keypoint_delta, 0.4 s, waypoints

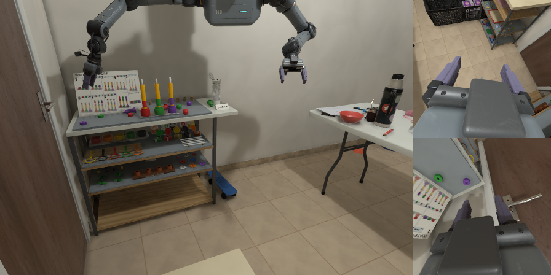R -629 237 1218, -40 92 -1, 4 0 -100, 56. L 427 202 1135, -9 62 -78, -99 0 12, 94. Base. Camera 1326, 0 41 91, 100 0 0

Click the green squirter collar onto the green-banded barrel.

R376517590473491486490491487 L500512500 B500500500
